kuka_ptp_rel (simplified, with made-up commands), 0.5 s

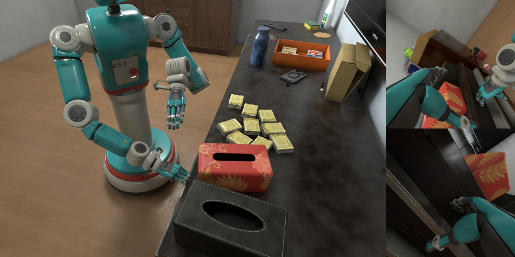R joints 60 13 -76 56 -46 -2 95, 468 42 418, 34 33 -88, 62 62 48, 63, tips 10 -8 81, 14 68 82, 3 68 83, -8 69 81, -19 69 68. L joints 41 26 -26 133 25 -80 16, 402 52 608, 31 -13 -94, -81 48 -33, 63, tips 10 16 77, 14 -78 77, 2 -79 77, -8 -79 75, -18 -76 62. Torso joints 18. Camera 882 -124 1022, -68 34 -65, 45 89 0

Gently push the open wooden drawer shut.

R: PTP_REL {A1 2.65, A2 17.02, A3 -12.57, A4 25.05, A5 4.09, A6 -12.20, A7 4.71}
R: SET_index({index_x 0.9, index_y -9.2, index_z 5.2})
R: SET_middle({middle_x 0.5, middle_y -6.5, middle_z 2.1})
R: SET_ring({ring_x 1.2, ring_y -5.4, ring_z 1.2})
L: PTP_REL {A1 0.06, A2 -0.02, A3 -0.03, A4 0.52, A5 -0.09, A6 -0.41, A7 0.18}
